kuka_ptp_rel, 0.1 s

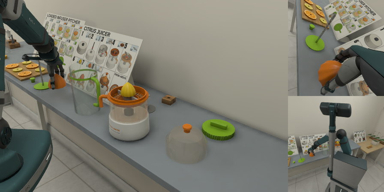R joints -92 17 111 14 0, 24 550 917, 0 0 -100, -4 100 0, 71, tips 15 -6 125, 24 79 126, 6 80 125. Torso joints 521. Base. Camera 516 -548 1398, -8 89 -44, 100 9 -1

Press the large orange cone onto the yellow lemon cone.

PTP_REL {A1 0.44, A2 -2.34, A3 -0.87, A4 3.16, A5 0.05}
GRIP(56.1)
